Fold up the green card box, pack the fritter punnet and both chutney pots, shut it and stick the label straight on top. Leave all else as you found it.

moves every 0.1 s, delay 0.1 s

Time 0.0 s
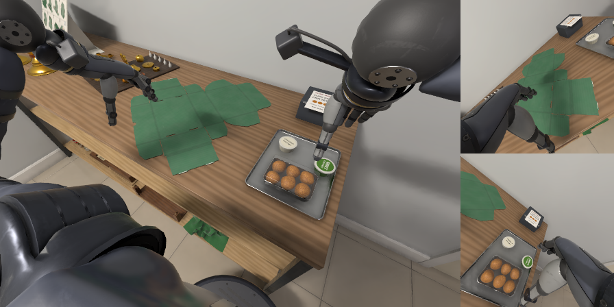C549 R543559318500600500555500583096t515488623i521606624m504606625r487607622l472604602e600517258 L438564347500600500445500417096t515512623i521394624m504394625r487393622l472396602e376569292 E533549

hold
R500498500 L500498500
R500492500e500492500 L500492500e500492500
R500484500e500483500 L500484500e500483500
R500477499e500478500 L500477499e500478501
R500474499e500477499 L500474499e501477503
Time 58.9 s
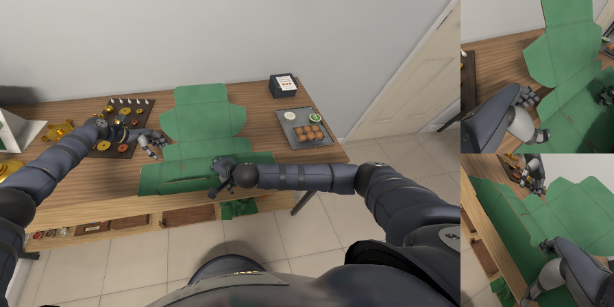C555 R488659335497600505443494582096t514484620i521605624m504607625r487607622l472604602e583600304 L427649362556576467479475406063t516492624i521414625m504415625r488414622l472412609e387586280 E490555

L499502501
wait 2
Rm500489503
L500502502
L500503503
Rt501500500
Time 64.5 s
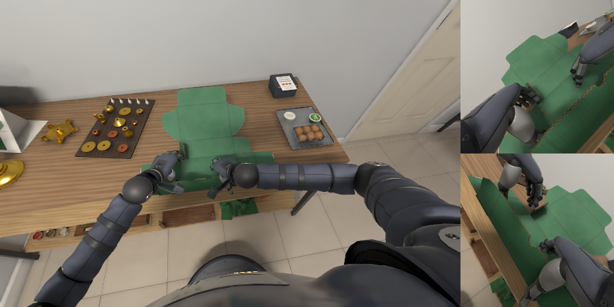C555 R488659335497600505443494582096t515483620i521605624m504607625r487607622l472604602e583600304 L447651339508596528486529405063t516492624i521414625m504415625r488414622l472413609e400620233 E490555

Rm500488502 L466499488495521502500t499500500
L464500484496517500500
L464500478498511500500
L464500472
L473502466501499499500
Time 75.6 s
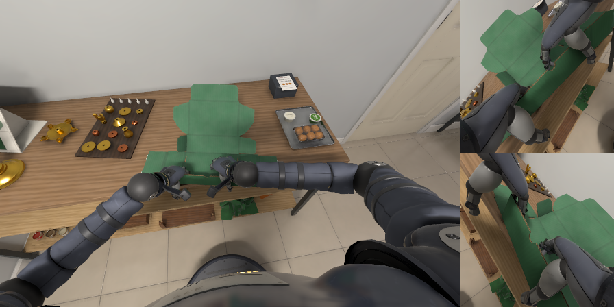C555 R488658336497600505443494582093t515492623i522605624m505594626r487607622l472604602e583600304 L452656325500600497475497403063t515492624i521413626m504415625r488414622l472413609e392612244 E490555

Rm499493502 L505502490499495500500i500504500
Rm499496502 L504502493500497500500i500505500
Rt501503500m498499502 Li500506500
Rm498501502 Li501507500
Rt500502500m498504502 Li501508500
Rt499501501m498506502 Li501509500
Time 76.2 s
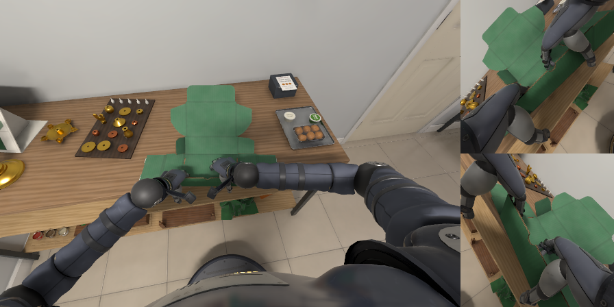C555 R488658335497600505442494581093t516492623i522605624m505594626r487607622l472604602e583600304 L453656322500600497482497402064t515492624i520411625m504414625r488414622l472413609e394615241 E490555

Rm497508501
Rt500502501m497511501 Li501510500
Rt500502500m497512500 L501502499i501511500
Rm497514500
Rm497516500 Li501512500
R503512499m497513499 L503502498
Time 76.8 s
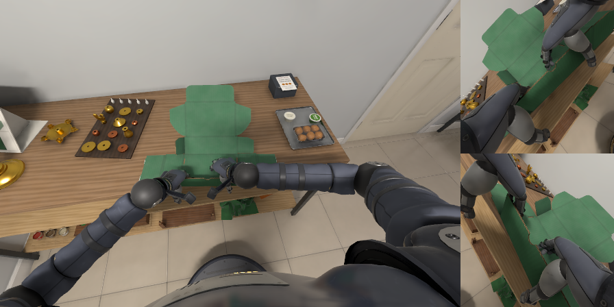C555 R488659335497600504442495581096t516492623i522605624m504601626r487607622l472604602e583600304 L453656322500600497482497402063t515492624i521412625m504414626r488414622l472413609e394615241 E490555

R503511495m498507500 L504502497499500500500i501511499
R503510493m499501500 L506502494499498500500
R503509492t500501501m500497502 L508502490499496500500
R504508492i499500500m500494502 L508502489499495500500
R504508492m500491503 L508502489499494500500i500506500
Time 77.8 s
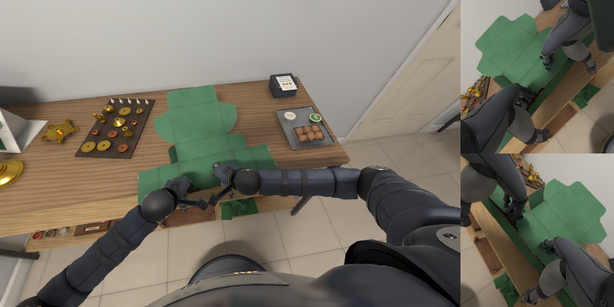C556 R489659330497600504443495582096t515492623i521606624m503617623r487607622l472604602e585601301 L459656314500600497495497400061t515492624i521417626m504414626r488414622l472413609e400619236 E490555

Ri500498500m501478503
Rm501479503 Li501502500
Ri500498500m501479503
Ri500496501m501478503 L501502500i500501500
Ri500496501m500478503
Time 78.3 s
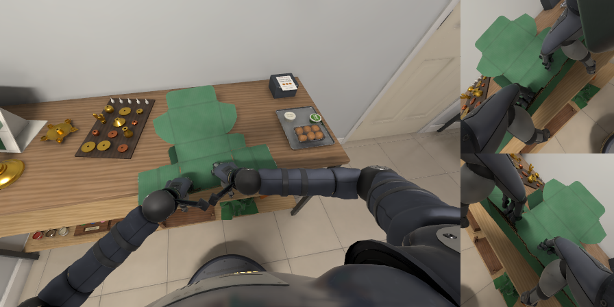C556 R489659330497600504443495582096t515492623i521604624m504611623r487607622l472604602e585601301 L459656314500600497496497400061t515492624i521417626m504414626r488414622l472413609e400619235 E490555

Rt501500501i500495502 Li500501500
Ri500495502m500480504 L500500501500500500500t500503500i500497500m500497500r500497500l500497499
Ri500494501 L495484508502497500500t500507500i501492500m500493500r500493500l500494498
Ri500495501m500483503 L489466517504495500500i501490500l500494498
Rt500501500 L482458521505500500500i500493500
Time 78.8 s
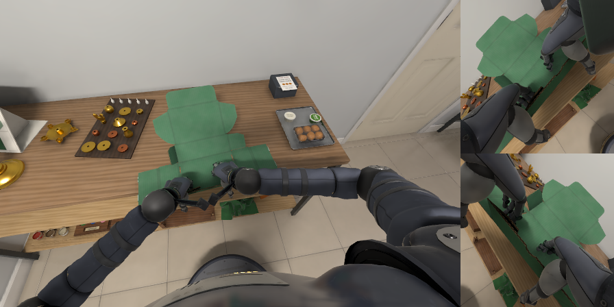C556 R489659330497600505443495582095t516491623i521598626m504605625r487607622l472604602e585601302 L458653315500600498497498400067t514494624i521414626m504412626r488411622l472410609e400619236 E490555

Ri500496501 L474461520505507500500i499498500e472480514
Rm500484502 L466467520504515499500
Rt499497500i500497501 L461474521503520499500l500501500
Rt499496500m500485503 L461487522502521500500
Rt499496499i500499500m500486502 L464501521500519500500l500501501
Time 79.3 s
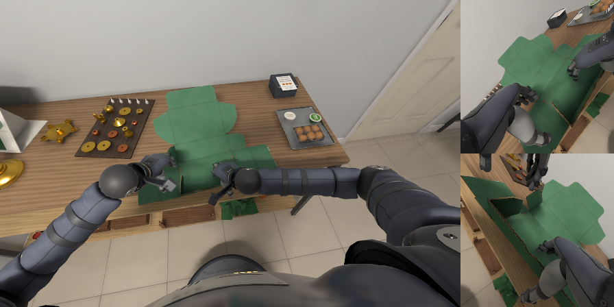C556 R489659330497600505443495582093t516492623i521595627m504604626r487607622l472604602e585601302 L443634326501600506480506402076t515499624i521407626m504408625r488407622l472407607e385607242 E490555

Ri500500499 L468520519497516501500
Rt500499500i500501500m500486502 L473536518495514502500
Ri500501500m500486502 L482546513496510501500l500499500
Rm500487502 L491549507498505501500
L497539502499502501500
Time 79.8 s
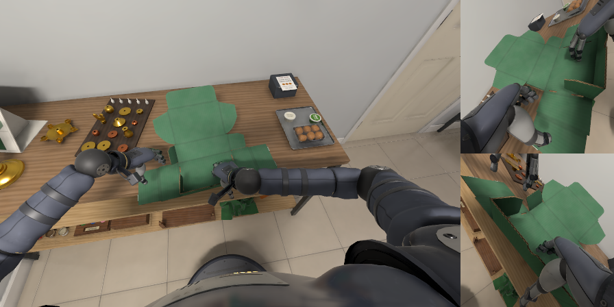C556 R489659330497600505443495582096t515487623i521596627m504605626r487607622l472604602e585601301 L427646335501600501453501412076t514499624i521407626m504408625r488407622l472407608e377598244 E490555

Rt500501501i500502500 L499525501
Rm501488502 L500518500
Ri500502499 L500516500
Ri500502499 L499514499
Ri500503499m500487502
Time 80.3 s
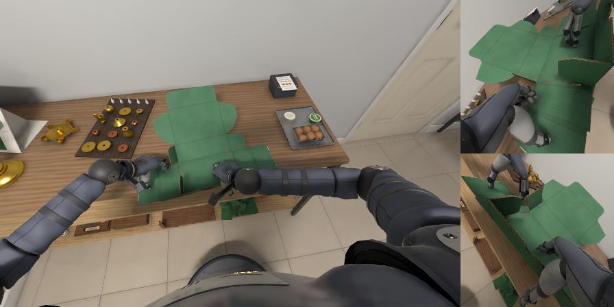C555 R489659331497600505443495582096t515488623i521598627m504606626r487607622l472604602e584601302 L426658337500600501452501413076t514500624i521407626m504410625r488407622l472407608e380602245 E490555

L499514498t501498501m499497501
Ri500502499
Ri500504499 Lm499496501
Ri500505498 Li501500499m499495501
R502511498i500504499m500486501 Lt502497500
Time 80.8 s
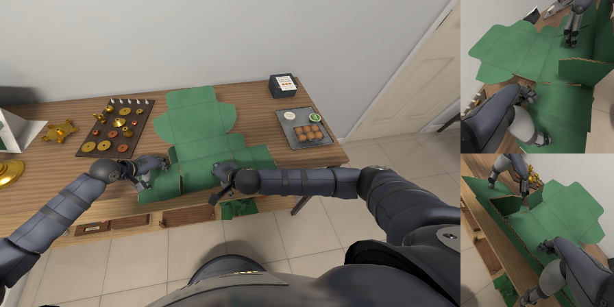C555 R489659331497600505443495582096t515488623i521603625m504607625r487607622l472604602e584601302 L426658337500600501451501413076t514500625i520408626m504410625r488407622l472407608e380602245 E490555

R502509498 Lm499494501
R502503498i500501500
R502496498e499493507 Li500500501
R501491500m500489502 Lm499493502
R499488504498499499500m500500501 Lt502496501
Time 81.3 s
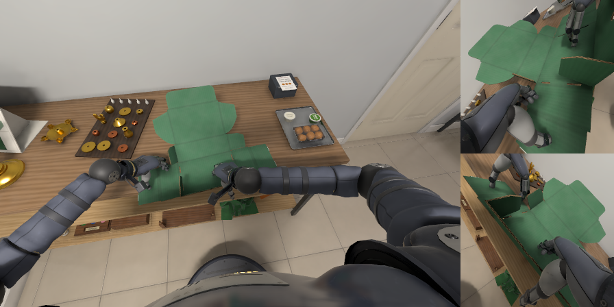C555 R490657329499600502443498582096t515488623i521606624m504595626r487607622l472604602e584600303 L426658337500600501451501413077t514500624i521408625m504410624r488407622l472407608e380602245 E490555

R496492513499495499500m500510499 Lm499492502
R493497523499492499500m500512498 Lt502495501
R493500527499490500500 Lt503496501m499491502
R494502526499491500500 Lm499491501
R496507517500495500500 Lt503496500
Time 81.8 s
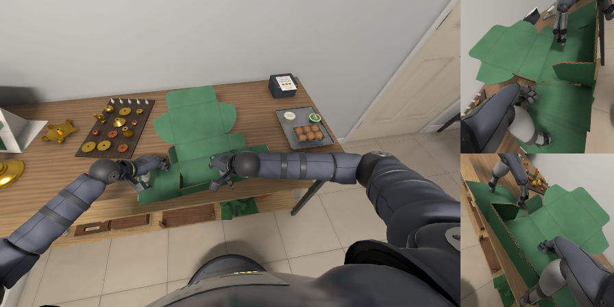C555 R487654338500600501433500574096t516487623i521606624m504605625r487607622l472604602e583595308 L426658337500600501451501413076t515499624i521408626m504409625r488407622l472407608e380602245 E490555

R499513506500498500500t499501500
R505524496 Lt502496500m500491501
R509532494t499503501
R506521497
R505519498t499501500m500499502 Lt502497501
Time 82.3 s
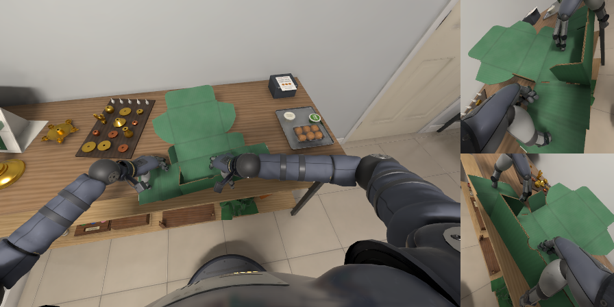C555 R488659339498600503431496572096t515488623i521606624m504609623r487607622l472604602e584596308 L426658337500600502452501413075t515498624i521408626m504407625r488407622l472407608e380602246 E490555

hold
Rt499501500m500496504 Lt502498501
Rm500495505 L500515500
Rt500503500 Lt502499501
Rm500494504 Lm500493501
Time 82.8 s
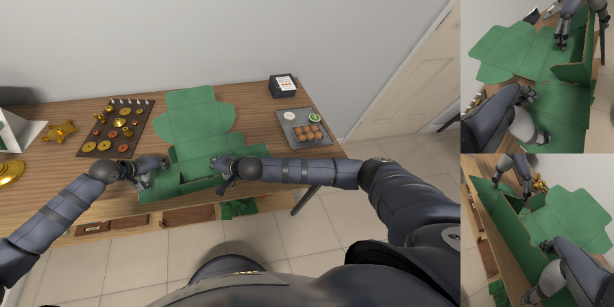C555 R488660339496600506431493572096t515489623i521606624m504609624r487607622l472604602e585597306 L426658337500600501452501412075t515497625i521408626m504407625r488407622l472407608e379602246 E490555

L499510500499500498500t502506500i500494499m500486500r500494500l500494497
Rt500501500m500493503 L496496498500499495500t502515498i500486498m500477498r500489500l500492496
L491484497502497490500t503519496m500477497
Rm500494503 L484479497505495483500t500513497m500494499r500492500l500493497
L480486495506494478500t499503499m500506501r500495500l499494497
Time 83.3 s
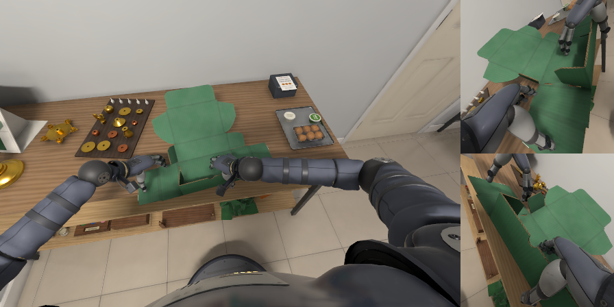C555 R488659338495600506431493572096t515492623i521606624m505607625r487607622l472604602e586597305 L424653335510599504455508411096t517512623i521395624m504384624r487397622l473403606e377600242 E490555

Rm499494504 L477491495507492475500t498499501m500510502l499494497
L477492496508492475500
L477493496508492476500
Rt501500500m499494503 L477493495507492475500
L478494495507492475500
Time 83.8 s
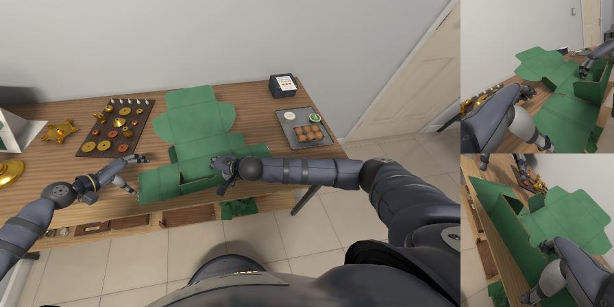C555 R488659339495600506431492572096t515492623i521606624m504607626r487607622l472604602e586597305 L414647332549584521477536410096t515513623i521394624m504393626r487393622l472396602e373596227 E490555

L480496495507491475500
L481501494507490477500
Rm499493503 L482508493506487479500
L485518491505483482500
L488524491503482486500
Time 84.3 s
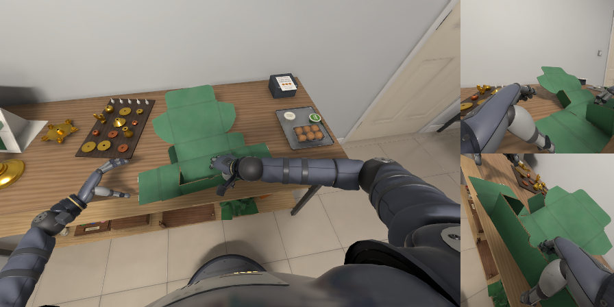C555 R488659339495600506431492572096t516492623i521606624m504607625r487607622l472604602e586597305 L404646328572553544515551415096t515513623i521394624m504393626r487393622l472396602e388610216 E490555

L494517496501489492500
L498506501
Rm500493502 L499502503
hold
Rt499500500
Le504502500
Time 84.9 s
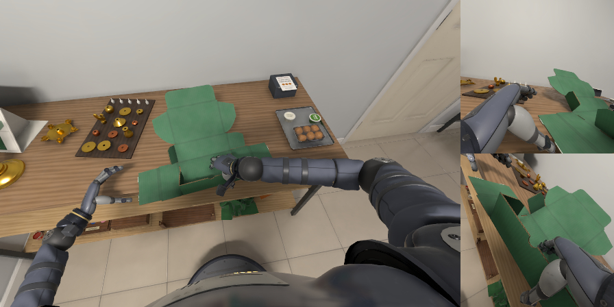C555 R488659339495600506431492572096t516492623i521606624m504607625r487607622l472604602e586597305 L401651326570545555531550419096t515513623i521394624m504393626r487393622l472396602e399617212 E490555

L500501503e513508502
Le521512504
Le524513506
Le525513508
Rm499493503 Le525512510
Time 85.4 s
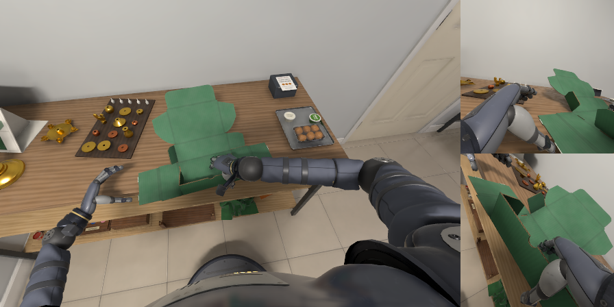C555 R488659339496600506431493572096t515492623i521606624m504607625r487607622l472604602e586597305 L401650326570545555531550419096t515513623i521394624m504393626r487393622l472396602e407621214 E490555

Le519509509
Rm499492504
hold
hold
hold
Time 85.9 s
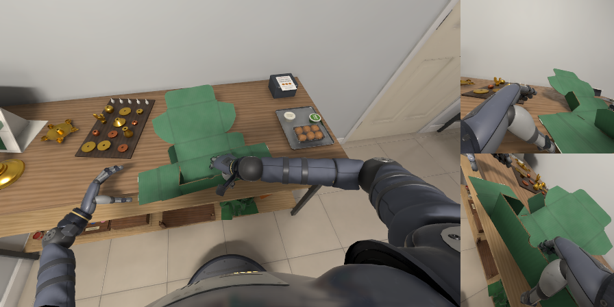C555 R488659339495600506431493572096t515492623i521606624m504607625r487607622l472604602e586597305 L401650326570545555531550419096t515513623i521394624m504393626r487393622l472396602e414625217 E490555

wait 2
Rt501500500 L503515503
L506525504
Rm500492503 L508521505
L509511506
L514505507
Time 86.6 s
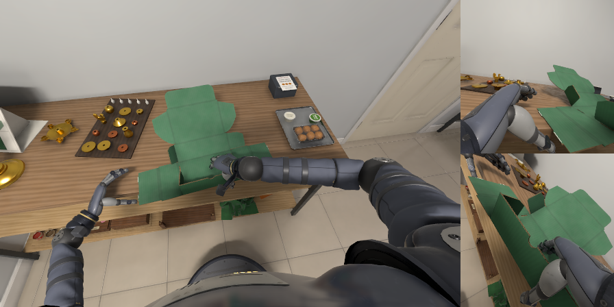C555 R488659339495600506431492572096t516491623i521606624m504606625r487607622l472604602e586597305 L403657327570545555531550419096t515513623i521394624m504393626r487393622l472396602e417626220 E490555

L517503508
Rt499501501 L512501506
hold
hold
hold
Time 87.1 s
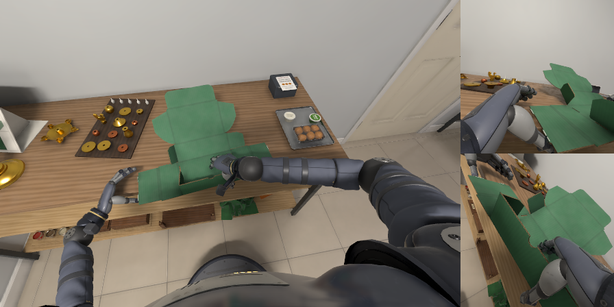C555 R488659339495600506431492572096t516491623i521606624m504606625r487607622l472604602e586597305 L409658329570546555531550419096t514513623i521394624m504393626r487393622l472396602e420627220 E490555

L501500503
Rm499493502 L503491503t502499501
L506479504500498500500
L507469506501491497500
L506465507501485494500e514499477
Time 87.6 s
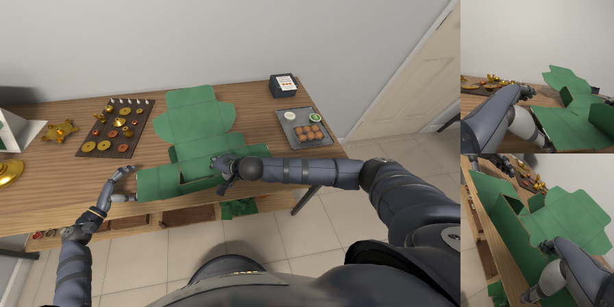C555 R488659339495600506431492572096t515492624i521606624m504606625r487607622l472604602e586597305 L411653329570546555531550419096t515513623i521394624m504393626r487393622l472396602e420626218 E490555

L505475511495489490500e496495484
L505489517489497486500t501498501e475492497
L504499522485502483500
Rm500491504 L505503522484504482500
L505503522483505483500
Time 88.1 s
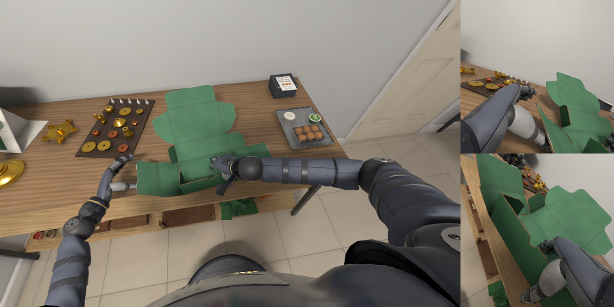C555 R488660339496600506431493572096t515492624i521606624m504607624r487607622l472604602e586597305 L414642335571539558549531419096t515512623i521394624m504393626r487393622l472396602e414624213 E490555

L506503521483505483500
L505504522483504483500
L505504522483504482500t502499500
L507503523483505483500
L511503525483505483500
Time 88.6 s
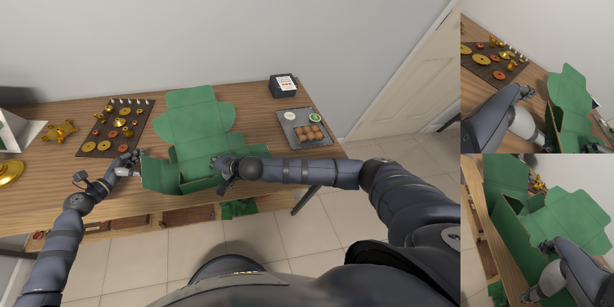C555 R488659339495600506431493572096t515492624i521606624m504606625r487607622l472604602e586597305 L418643345587528540545489411096t515512623i521394624m504393626r487393622l472396602e398618226 E490555

L515503528483506483500t502500500
L519503530483507484500
L522502528485510488500
L525501525488514491500
L527500520491518495500
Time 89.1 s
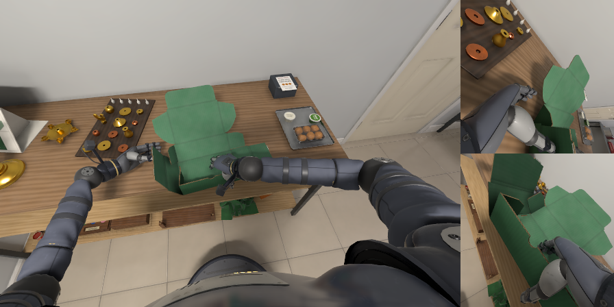C555 R488659339495600506431492572096t515492624i521606624m504606625r487607622l472604602e586597305 L427642357597510521524452415096t516513623i521394624m504393626r487393622l472396602e397615248 E490555

L528499514493520499500
L523499499497514505500
Rt501500500 L517499484500507509500
L514499477501502512500t500499500
L514498480503497514500i500501501
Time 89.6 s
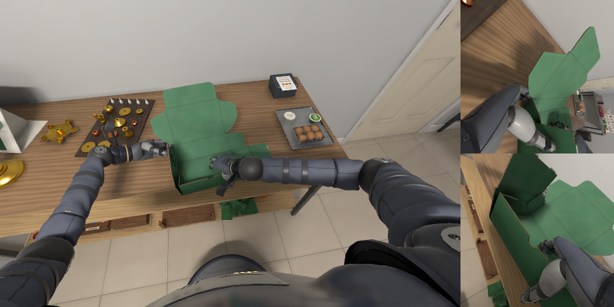C555 R488659338495600506431492572096t516492624i521606624m504606625r487607622l472604602e585597305 L440641357599513494502444417096t517512623i521394624m504393626r487393622l472396602e398611261 E490555

Rm499492503 L514500486504490512500t499499500
L514503490505485508500t499499500
Rt499500500 L512506493511485507500t499498500i499502500
Rm499493503 L511510493516488508500r500501500e505510468
L509513493520493509500t497498500e506509472
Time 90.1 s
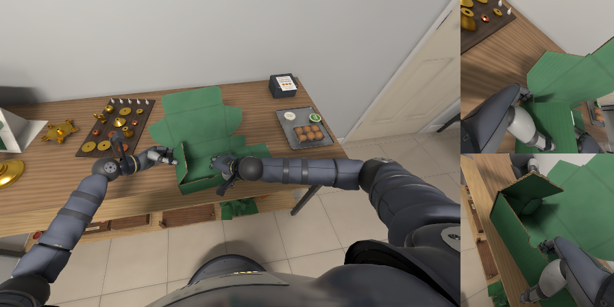C555 R488659339495600506431492572096t516492623i521606624m504606625r487607622l472604602e586597305 L446642350594532514528456415096t518510623i521394624m504393626r488392622l472396602e393614244 E490555

L506514493520498509500t495498500
L503512496513500506500t493498500i501503501
Lt491498500i501505502
L501506502501500501500t489500500i501506502
L501506502t488500500i501507503
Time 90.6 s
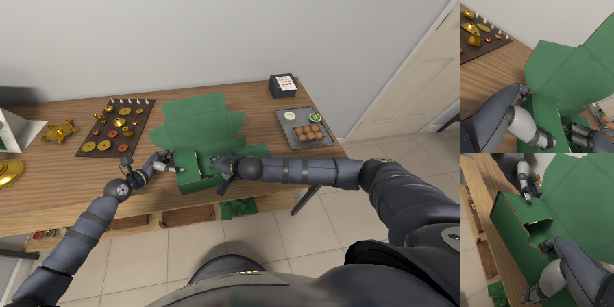C555 R488659339495600506431492572096t516492623i521606624m504606625r487607622l472604602e586597305 L449645347589536528536482408096t522507623i520396624m504393626r488393622l472396602e395616235 E490555

Rm500493503 Lt487499500i501507502
Rm500493502 Lt486499499
L501506502t485500499i501506501
Lt485500498
Lt485500498
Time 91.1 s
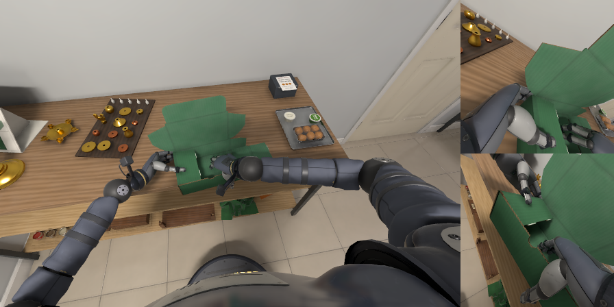C555 R488659339495600506431493572096t516492623i521606624m504607625r487607622l472604602e586597305 L448645347589535529537482409094t520506624i520401626m504393626r488393622l472396602e395616234 E490555

Li501504501
Rm500492503 Lt485499498i501505502
Lt485499498
Rm500492504 Li501505501
Li501506501
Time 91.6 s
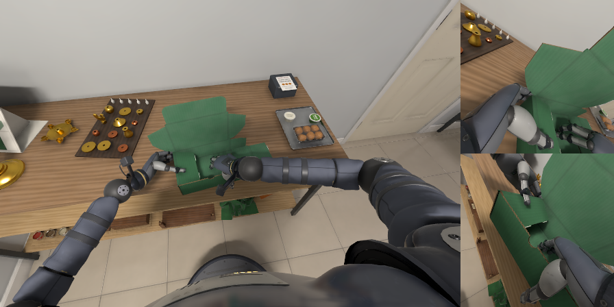C555 R488659339496600506431493572096t516492623i521606624m504607624r487607622l472604602e586597305 L448645348589536529537482409096t515507623i521399626m504393626r488393622l472396602e395616234 E490555

Lt488498499i501505501
Lt489498499i501504501
Lt491498499i501503501
Lt492498499i501502500
Lt493499499i501501500
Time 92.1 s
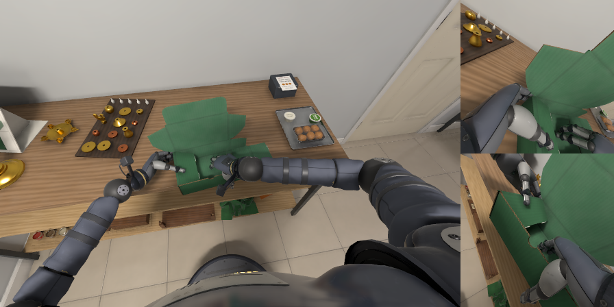C555 R488659339495600506431492572096t516492623i521606624m504606625r487607622l472604602e586597305 L448645348589536529537482409096t515508624i521399626m504393626r488393622l472396602e395616234 E490555

Li501501500
Lt497500499i501501500
Lt496500499i501500500
Lt498501499
Lt496501499i500499500
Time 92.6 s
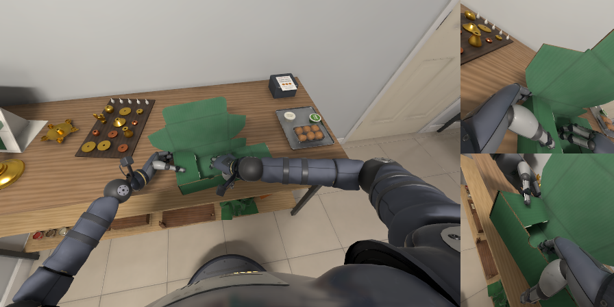C555 R488659339495600506431492572096t516492623i521606624m504606625r487607622l472604602e586597305 L448645347589536529537483409096t518508623i522397625m504393626r488393622l472396602e395616234 E490555

Lt494501499
Lt495501499i500499500
Lt494502499
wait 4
Lt493503498
Rm499493503
Li501500500
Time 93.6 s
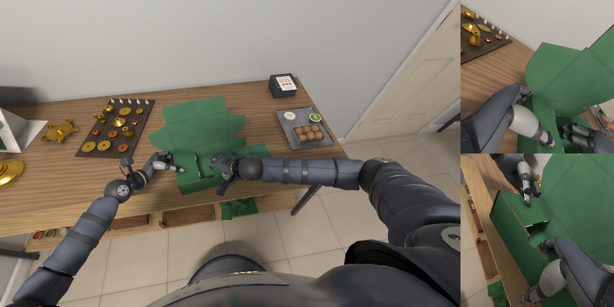C555 R488659339495600506431492572096t516492623i521606624m504607625r487607622l472604602e586597305 L449645347589536529537483409096t519507624i521395624m504393626r488393622l472396602e395616234 E490555

Lt494503498
hold
Lt495503499i500500499
Lt494503499
hold
hold
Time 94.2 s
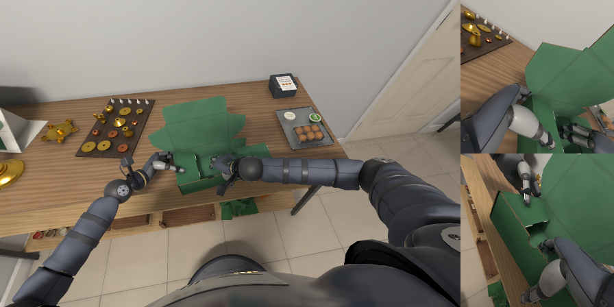C555 R488659339495600506431492572096t516492623i521606624m504606625r487607622l472604602e586597305 L448645347589536529537483409096t519509623i521395624m504393626r488393622l472396602e395616234 E490555

Rm500493502
hold
Lt494503498
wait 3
Rm500492504 Li501498500
Re494506498
Re494516489
Rm499492503e493522482
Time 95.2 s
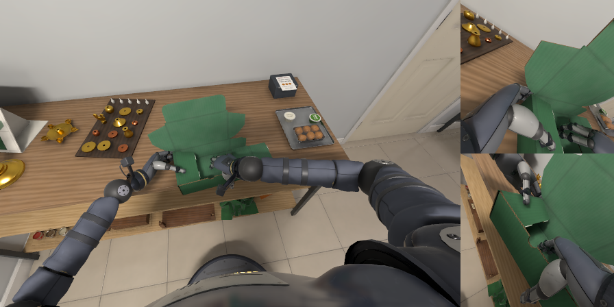C555 R488659339496600506431493572096t516492623i521606624m504607625r487607622l472604602e586598304 L449645347589536529537483409096t518510622i521393624m504393626r488393622l472396602e395616234 E490555

Re491524479 Lt496503499
Re489524478 Lt494503499
Re487524477 Lt496503499i500501501
R504517499e485524476 Lt498503499
Re483523476 Li500502501
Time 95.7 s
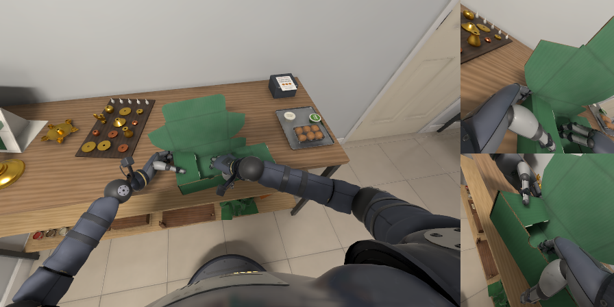C555 R488659339495600506431492572096t516492623i521606624m504606625r487607622l472604602e583610292 L449645347589536528536483408096t518511623i521392623m504393626r488393622l472396602e395616234 E490555

Re481522476 Lt493502499i500503501
Re483516481
Lt493501499
Lt494501498
Rm500492503 Li501501500
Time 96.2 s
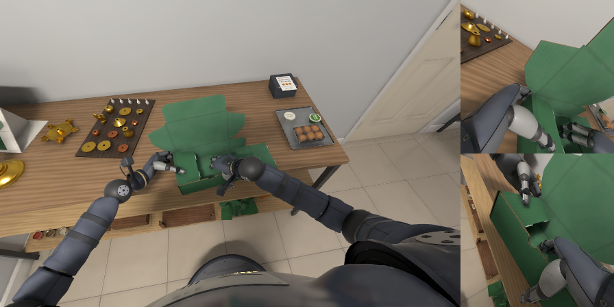C555 R488659339495600506431492572096t516492623i521606624m504606625r487607622l472604602e578619281 L449645347589536528536483408096t518512623i521394624m504393626r488393622l472396602e395616234 E490555

Lt494500499
hold
Lt499500500
Lt495500500i501502501
R504511497 Lt497500499i500503501
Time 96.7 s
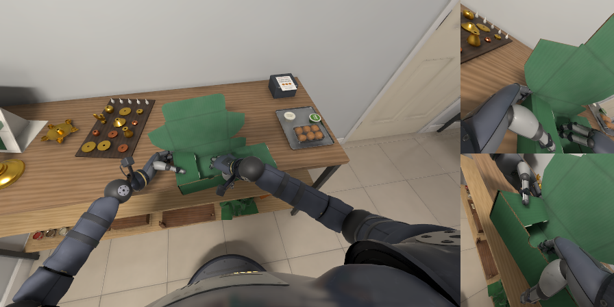C555 R488659339495600506431492572096t516492623i521606624m504607625r487607622l472604602e578619281 L449645347589536528536483408096t518511622i521395624m504393626r488393622l472396602e395616234 E490555

R504493493493500495500 Lt494500499i500505501
R503472491494499496500 Lt494499499i500505501
R501454494m500496501 Li500505501
R499451497498498499500t500497500m500505498 Lt494496501i499506502
R496458502500495501500t500496499m500507497 Lt495495501i499507502
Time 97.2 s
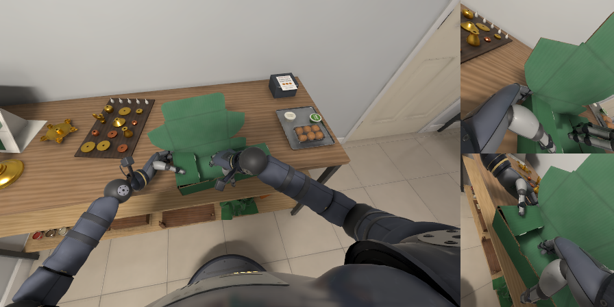C556 R489646334499600501430498571096t516492623i521606624m504600628r487607622l472604602e578617283 L449645347589536528536482408096t518513621i522399625m504393626r488393622l472396602e395616233 E490555

R492468507502491504500 Li499507502
R488481512504485507500 Li500504501
R484491515506480510500 Lt495495501
R483495516507478511500
R483496515506478512500
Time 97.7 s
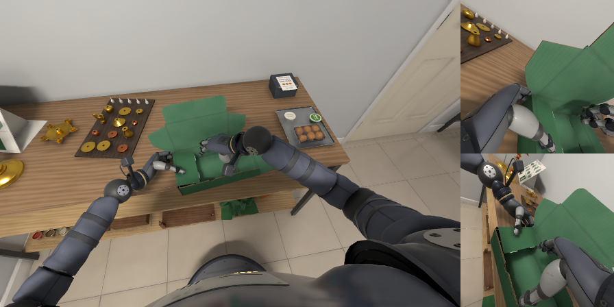C556 R483633340486599506415485550096t516488623i521606624m504606625r487607622l472604602e579612291 L449645347589536528536482408096t518513621i521402626m504393626r488393622l472396602e395616234 E490555

R484497513505478513500
R484500509504479513500
R484503505503479513500
R484504502501478513500
R484504501501478514500
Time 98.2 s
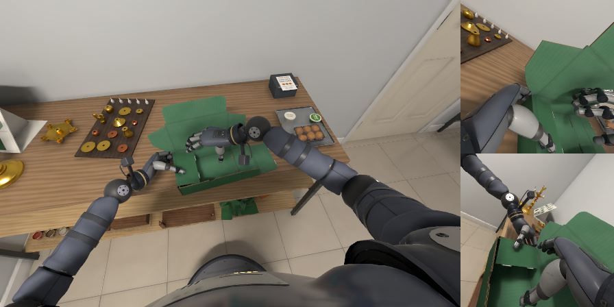C556 R473632345462592503408462511096t516488623i521606624m504606625r487607622l472604602e579607298 L449646347589536528536482408096t518513622i521402626m504393626r488393622l472396602e395616234 E490555

R485507500501478514500 Li499503501
R487514498500479515500
R490518496499482514500
R495512496499490508500
Li500503500
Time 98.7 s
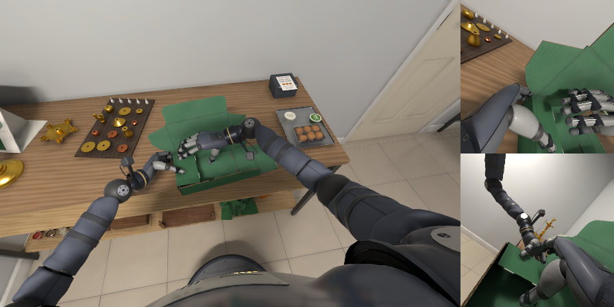C556 R466638343442580485423440480096t516488623i521606624m504606625r487607622l472604602e564610300 L449646347589536528536482408096t518513622i521401626m504393626r488393622l472396602e395616233 E490555

Li500502500
Li500501500
R500501500500500500500
Li500502501
hold
